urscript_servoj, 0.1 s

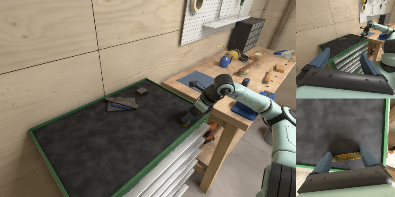R joints 127 81 133 124 89 -91 27, 156 -541 981, 39 -24 -89, -51 -86 0, 86. L joints -8 -12 -17 125 61 76 42, 276 90 1197, 16 -97 -16, -94 -10 -32, 94. Torso joints 333. Camera 363 56 1495, -2 -81 -58, -100 0 4
servoj([2.2189, 1.4165, 2.3255, 2.1714, 1.5602, -1.5852, 0.4667]) # right
rq_move(22) # right
servoj([-0.1346, -0.2075, -0.3045, 2.1902, 1.0684, 1.3252, 0.7401]) # left
rq_move(0) # left
set_torso([0.333])

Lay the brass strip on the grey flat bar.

servoj([2.2006, 1.4203, 2.3120, 2.1289, 1.5670, -1.5759, 0.3761]) # right
servoj([-0.1355, -0.2070, -0.3029, 2.1898, 1.0692, 1.3230, 0.7412]) # left
